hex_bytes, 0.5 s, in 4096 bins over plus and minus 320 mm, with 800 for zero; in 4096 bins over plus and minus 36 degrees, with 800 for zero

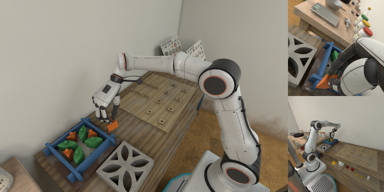R -168 537 483, -2 100 -5, -64 -5 -77, 5, tips 22 53 176, 34 78 177, 9 80 177, -14 61 80, -31 59 72. Base. Camera 736, 0 63 78, 100 -1 0

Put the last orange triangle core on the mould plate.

780AF984D7DD7F94B1FFF800800800800800800800800800800800800800800800800800800
